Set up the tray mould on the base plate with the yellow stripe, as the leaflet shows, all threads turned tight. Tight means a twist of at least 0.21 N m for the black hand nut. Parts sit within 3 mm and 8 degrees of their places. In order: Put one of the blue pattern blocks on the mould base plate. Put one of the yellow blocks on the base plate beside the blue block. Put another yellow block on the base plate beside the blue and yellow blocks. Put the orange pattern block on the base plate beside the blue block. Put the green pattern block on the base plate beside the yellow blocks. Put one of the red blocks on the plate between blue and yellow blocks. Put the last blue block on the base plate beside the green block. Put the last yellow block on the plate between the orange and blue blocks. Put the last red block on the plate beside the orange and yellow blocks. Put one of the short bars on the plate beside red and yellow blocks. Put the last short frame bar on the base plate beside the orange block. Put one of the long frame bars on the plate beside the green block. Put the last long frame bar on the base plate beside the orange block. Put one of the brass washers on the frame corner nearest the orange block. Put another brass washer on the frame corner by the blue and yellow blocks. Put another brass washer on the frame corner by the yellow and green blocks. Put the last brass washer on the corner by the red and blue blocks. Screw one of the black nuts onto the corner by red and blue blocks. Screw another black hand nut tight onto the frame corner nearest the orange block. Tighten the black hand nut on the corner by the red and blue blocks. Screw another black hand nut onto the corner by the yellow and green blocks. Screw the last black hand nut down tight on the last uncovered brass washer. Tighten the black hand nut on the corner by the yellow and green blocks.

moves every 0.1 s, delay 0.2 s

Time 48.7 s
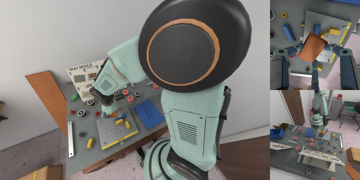C553 R460640308501600501515501401060t500458647i531519646m469518646e513515279 E475552

R490526490499489501500
R496517496500495501500
R499508499
hold
hold
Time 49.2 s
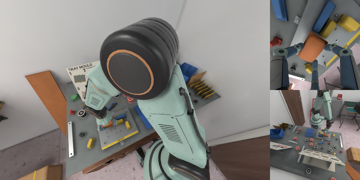C553 R452654299501600500543500409060t500458647i531519646m469518646e500521281 E475552

hold
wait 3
R500501499
R500503499499500500500
R500504499
R499504500499499501500
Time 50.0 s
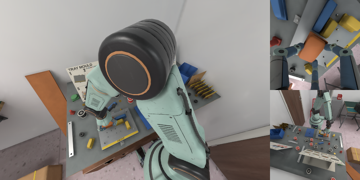C553 R452655298500600500543500409060t500458647i531519646m469518646e500522281 E475552

R499504500
R500505500499500500500
R500505499
R500505500
R500504500
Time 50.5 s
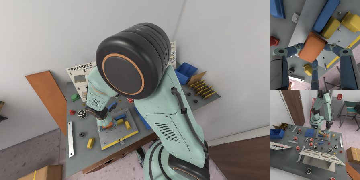C553 R451658298500600498543498410060t500458647i531519646m469518646e498523282 E475552

R500504500
R500504500
R501504500
R501504500
R501504500
